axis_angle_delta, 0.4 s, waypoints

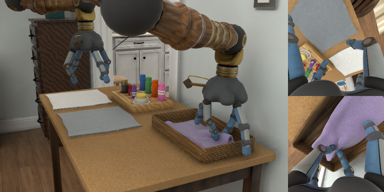R 736 -257 38, -3 4 -100, 100 1 -3, 4, tips 0 -11 180, 116 0 177, 0 13 179, -115 0 177. L 467 214 142, 0 0 -100, -98 -19 0, 95, tips 0 57 179, 146 0 157, 0 -57 179, -144 0 159. Base. Camera 162 -975 408, 40 88 -27, 91 -41 0

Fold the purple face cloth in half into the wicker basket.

right position: -0.5 0.2 1.8; rotation: -0.88 -0.47 -0.06 0.9; gripper: 0.0; thumb: 0.0 1.8 -1.1; index: 0.0 0.0 -0.1; middle: 0.0 -2.3 -1.5; ring: 0.0 0.0 0.0
left position: 0.0 0.0 0.0; gripper: 9.5; thumb: 0.0 -0.1 0.0; middle: 0.0 0.1 0.0; ring: -0.3 0.0 -0.2
base: 0.0 0.0 0.0
